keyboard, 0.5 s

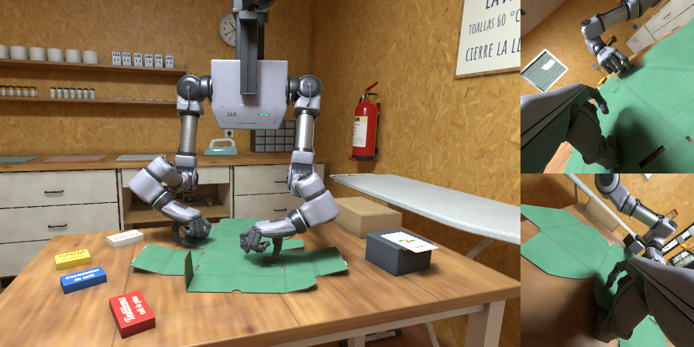R -194 371 902, 18 98 -7, 98 -18 0, 24, tips 15 19 109, 23 73 110, 5 43 74, -11 40 66, -27 38 60. L -9 366 787, -40 91 -12, 92 39 -7, 23, tips 15 -20 109, 23 -73 110, 5 -44 75, -11 -40 66, -27 -37 59. Base. Camera 380, 0 17 98, 100 -2 0

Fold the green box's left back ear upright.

R> d43 r46 s1 k3 q1 l7 x1 L> z4 thumb 0 1 0
